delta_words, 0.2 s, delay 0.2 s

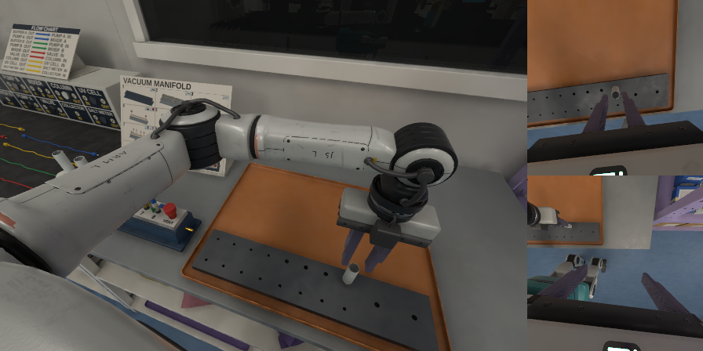R 389 126 -15, 0 100 0, 89 0 -45, 128. L 185 419 214, 0 100 0, 95 0 -32, 33. Base. Head 27 42. Camera 531, 0 67 74, 100 0 0

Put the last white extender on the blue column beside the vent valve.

R right 0 L right 1 down 3 tipaway 0 B500500500 E501500
